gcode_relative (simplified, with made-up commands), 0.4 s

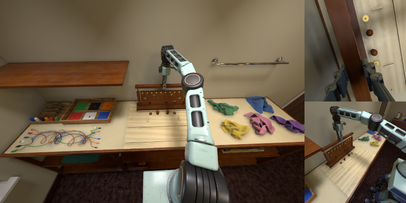R 717 0 294, 0 0 -100, -100 0 0, 31. Base. Camera 2 132 814, 71 -3 -70, -4 -100 0

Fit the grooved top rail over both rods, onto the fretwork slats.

G91 G1 X0.0 Y-0.2 Z-9.1 A0.0 B0.0 C0.0 S19.5
